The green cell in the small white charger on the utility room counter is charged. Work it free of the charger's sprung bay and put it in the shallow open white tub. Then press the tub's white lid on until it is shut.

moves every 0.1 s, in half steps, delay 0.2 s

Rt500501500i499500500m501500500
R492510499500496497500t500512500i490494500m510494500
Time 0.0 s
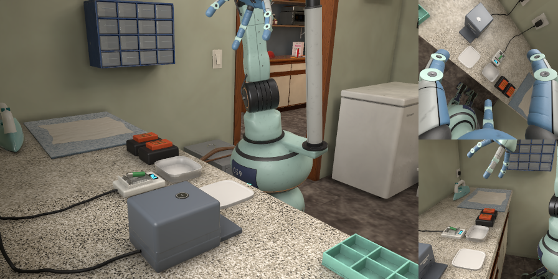C518 R519497470458582461423490563142t500418647i571541647m429541647e537464579

R480524499500492494500
R467540499501488492500t500511499i491495499m509495499
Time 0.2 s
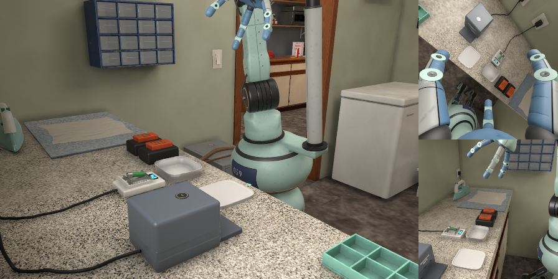C518 R518498470459583461422491562141t500421647i568539647m432539647e537464579

R459550498499484487500t500507499i491495499m509495499
R452560499497482487500t500506500i490495500m510495500
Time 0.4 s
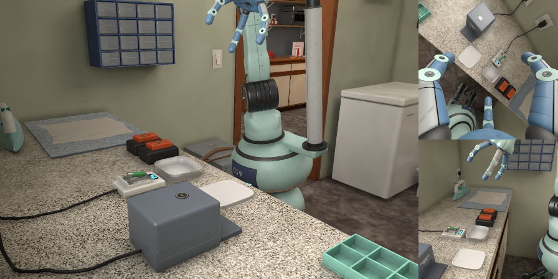C518 R515502470464584460419493558123t500430647i560535647m440535647e538464580

R445570500492482488500t500505500i490494500m510494500
R443572499489486491500t500505500i489494500m511494500
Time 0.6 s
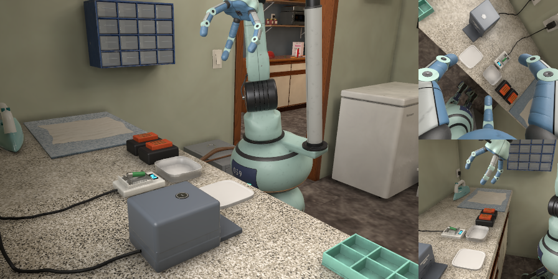C518 R510509469471585457415498552112t500435646i555532646m445532646e541463582

R442574497486488493500t500507500i490494500m510494500
R441576499483492496500t500508500i490494500m510494500
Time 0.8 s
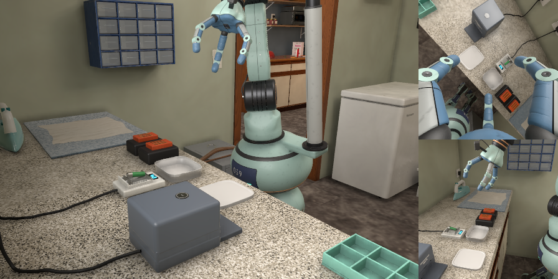C518 R504517469477585452412503547101t500438646i549528647m451528647e543463582

R441578499482494500500t500509500i490494500m510494500
R443576499484498506500t500509500i490494500m510494500
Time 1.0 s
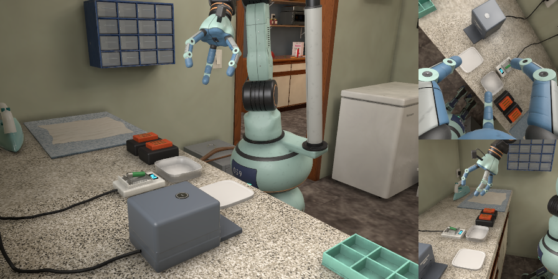C518 R497525468481582446410507544088t500442647i543525647m457525647e545463580

R443578499485500510500t500509500i490494500m510494500
R442578497486502515500t500510500i490494500m510494500
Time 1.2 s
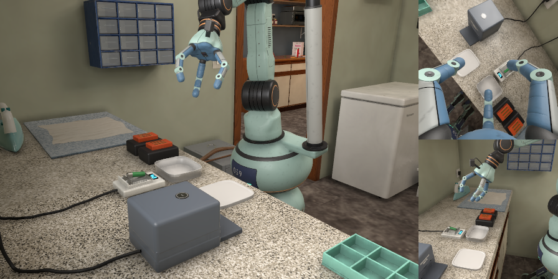C518 R491533468480578441410509542075t500448646i537521647m463521647e545463578

R445576497490506516500t500512500i496497500m504497500
R445578497496508520500t500512500i496497500m504498500
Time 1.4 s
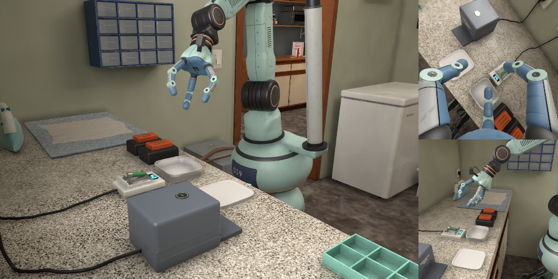C518 R484542467476574437409507542063t500454647i531518647m469518647e544463574

R445580497501508523500t500512500
R456566495503506521500t500506499i489494497m511494497
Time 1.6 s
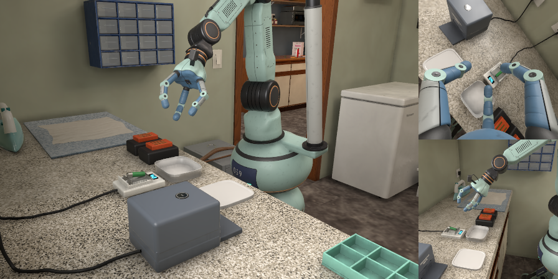C518 R478550467469571436411501545054t500462647i529516647m471517647e540463569

R470546496504506517500t500504500i499500500m501499500
R480534499506504513500t500507498i491495497m509495497
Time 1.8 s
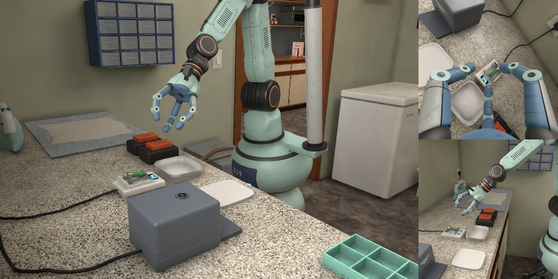C518 R472557466462569438412494547045t500468646i526515646m474515646e537464564

R483528499506504510500t500501500i504503501m496502501
R482528497508506509500
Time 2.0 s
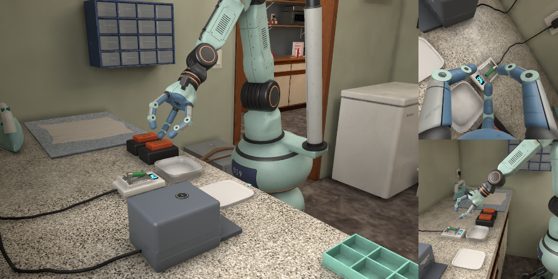C518 R470561466458568440413488548040t500470646i523513646m477513646e534465561

R479532497509506511500t500497501i505503502
R469542495514506517500
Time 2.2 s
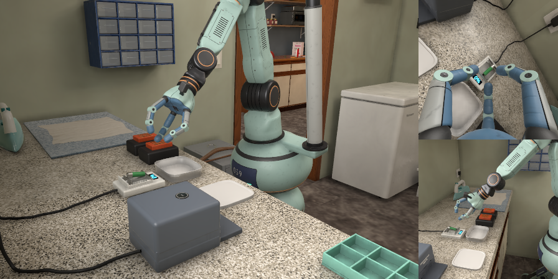C518 R468564466454568442415484549041t500470646i524514646m476514646e533466558

R462552496518508521500
R466548495520508520500
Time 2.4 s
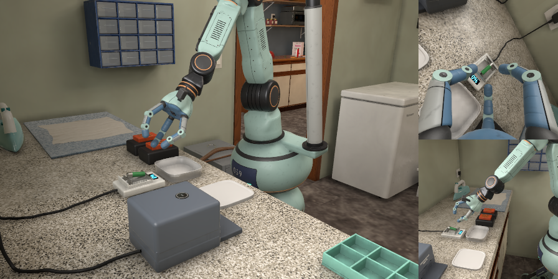C518 R464568466449568447417477550045t500469646i526515647m474515646e530468553

R476534497515506514500
R489518499509502508500
